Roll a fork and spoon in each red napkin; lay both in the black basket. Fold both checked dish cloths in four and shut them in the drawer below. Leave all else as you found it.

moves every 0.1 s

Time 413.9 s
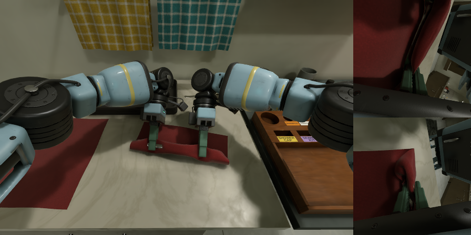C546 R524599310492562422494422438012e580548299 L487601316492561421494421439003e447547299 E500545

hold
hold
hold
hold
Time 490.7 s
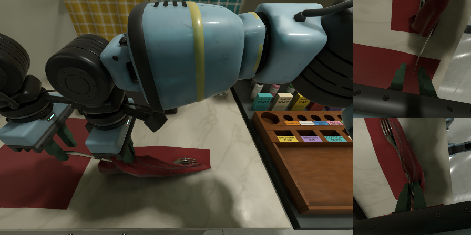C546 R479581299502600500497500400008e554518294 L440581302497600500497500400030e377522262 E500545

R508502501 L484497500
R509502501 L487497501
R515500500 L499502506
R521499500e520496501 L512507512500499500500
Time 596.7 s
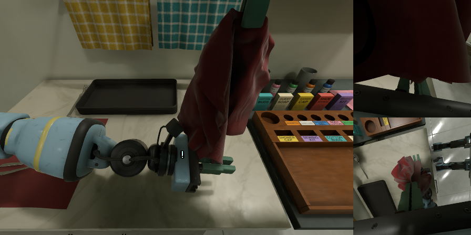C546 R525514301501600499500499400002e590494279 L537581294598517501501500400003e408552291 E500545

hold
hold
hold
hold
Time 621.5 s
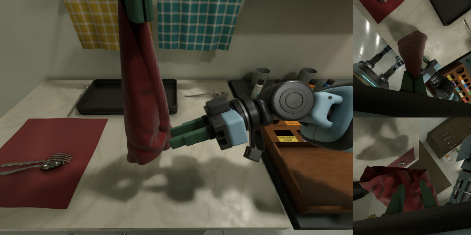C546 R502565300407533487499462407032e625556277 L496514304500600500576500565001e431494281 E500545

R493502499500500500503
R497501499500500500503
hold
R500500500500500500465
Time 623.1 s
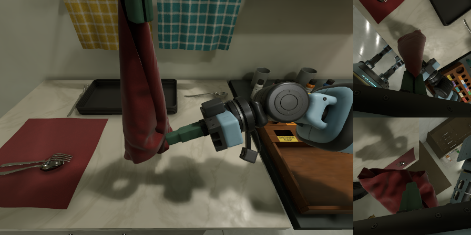C546 R501565300407533487499462407000e624556278 L496514304500600500576500565001e431494281 E500545

hold
R509497501500500500510 L499500501500507500500
R518494502500500500520e513497489 L498500502500514500500
R522492503 L498500503500517500500
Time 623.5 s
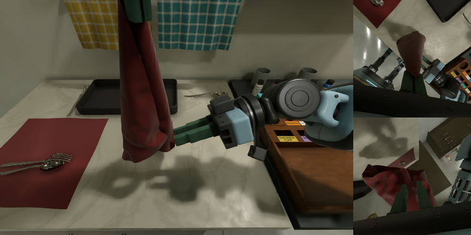C546 R506564301407533488499462407020e626555276 L495514305500600500584500554001e431494282 E500545

R520492502500500500503 L498500503500517500500e500501501
R513497501501500501500 L498500502500516500500
R506500498503500501500 L499500501500516500500e499499499
R502502497504500501500 L499500502500516500500
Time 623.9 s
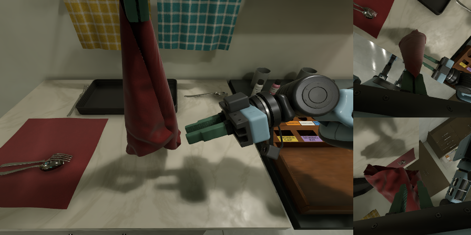C546 R511562301406533489499465406023e630555272 L495514306500600500595500531001e431495282 E500545

R501502497504500501505 L499499502500515500500e499499499
R502502497504500501500 L499500501500515500500
R502502497504500501500 L499500501500515500500e499499499
R502502497504500501500 L499500502500516500500
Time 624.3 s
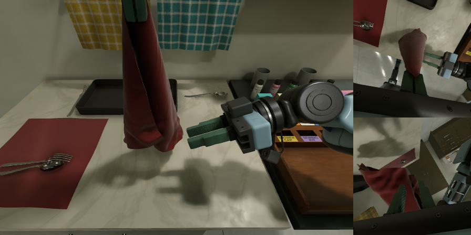C546 R511563299406532491500471404028e632556270 L494514306500600500600500508001e431495282 E500545

R502502498504500501500 L499500501500515500500
L499500501500509500500
R500500499501500500503
R500500499 Le499497497
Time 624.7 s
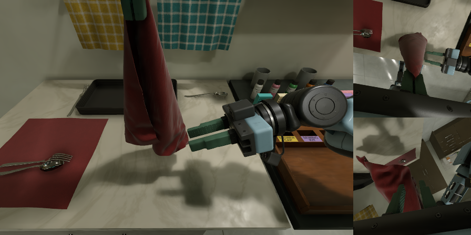C546 R512564299405531492500474403031e633557269 L494514307500600500600500497001e431496282 E500545

hold
hold
hold
hold
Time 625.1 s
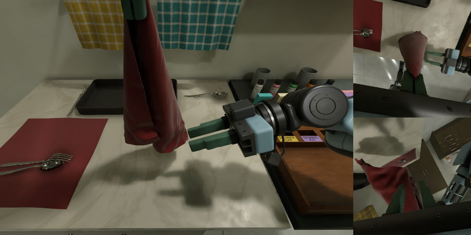C546 R512564299405531492500474403031e633557269 L494514307500600500600500497001e431495282 E500545

hold
hold
hold
hold
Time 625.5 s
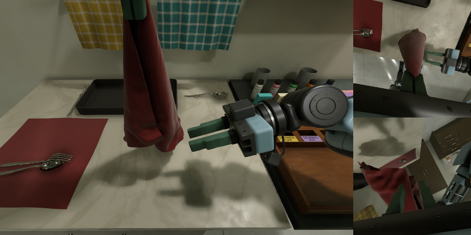C546 R512564299405531492500474403031e633557269 L494514307500600500600500497001e431495282 E500545

hold
hold
hold
hold
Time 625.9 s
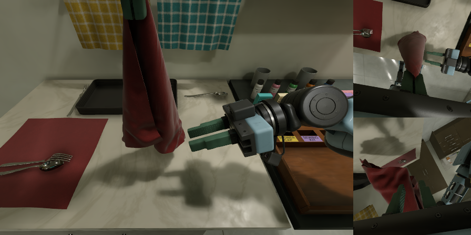C546 R512564299405531492500474403031e633557269 L494514307500600500600500497001e431495282 E500545

hold
hold
hold
hold
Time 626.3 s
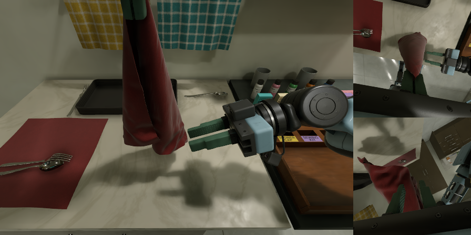C546 R512564299405531492500474403031e633557269 L494514307500600500600500497001e431495282 E500545

hold
hold
hold
hold
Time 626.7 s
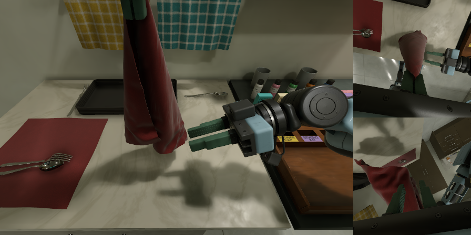C546 R512564299405531492500474403031e633557269 L494514307500600500600500497001e431495282 E500545

hold
hold
hold
hold
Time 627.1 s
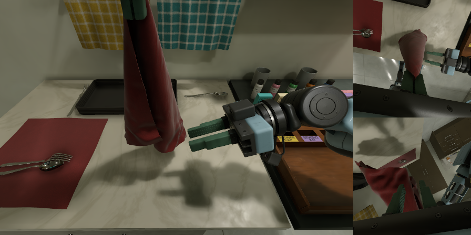C546 R512564299405531492500474403031e633557269 L494514307500600500600500497001e431495282 E500545

hold
hold
hold
hold
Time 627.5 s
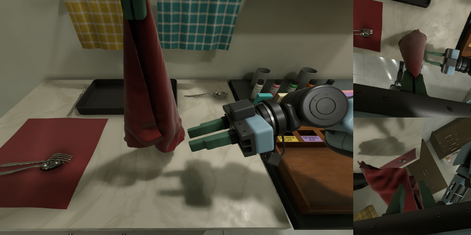C546 R512564299405531492500474403031e633557269 L494514307500600500600500497001e431495282 E500545

hold
hold
hold
hold
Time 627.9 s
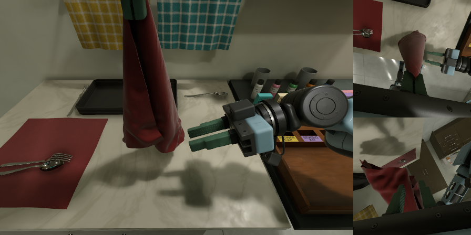C546 R512564299405531492500474403031e633557269 L494514307500600500600500497001e431495282 E500545

hold
hold
hold
hold
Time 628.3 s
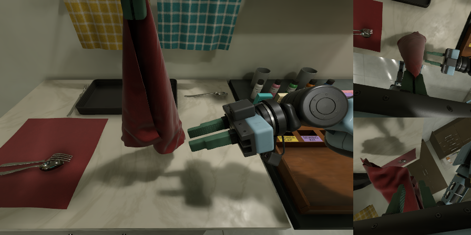C546 R512564299405531492500474403031e633557269 L494514307500600500600500497001e431495282 E500545

hold
hold
hold
hold
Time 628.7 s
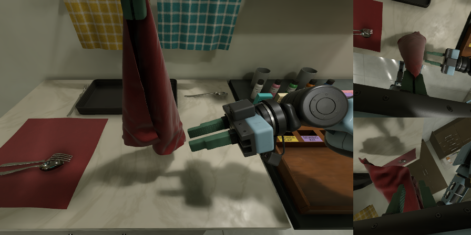C546 R512564299405531492500474403031e633557269 L494514307500600500600500497001e431495282 E500545

hold
hold
hold
hold
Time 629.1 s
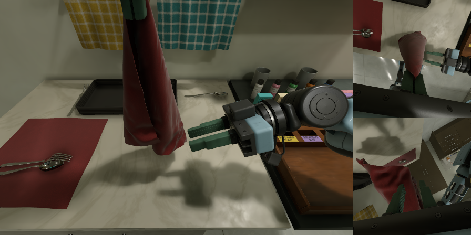C546 R512564299405531492500474403031e633557269 L494514307500600500600500497001e431495282 E500545

hold
hold
hold
hold
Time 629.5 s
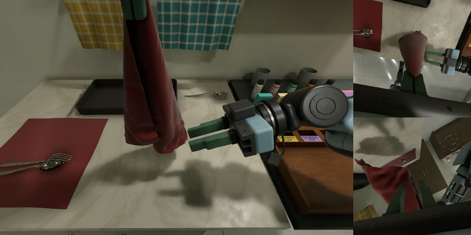C546 R512564299405531492500474403031e633557269 L494514307500600500600500497001e431495282 E500545

hold
hold
hold
hold
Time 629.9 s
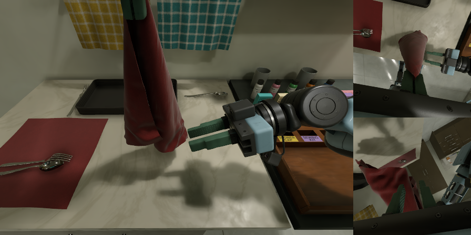C546 R512564299405531492500474403031e633557269 L494514307500600500600500497001e431495282 E500545

hold
hold
hold
hold
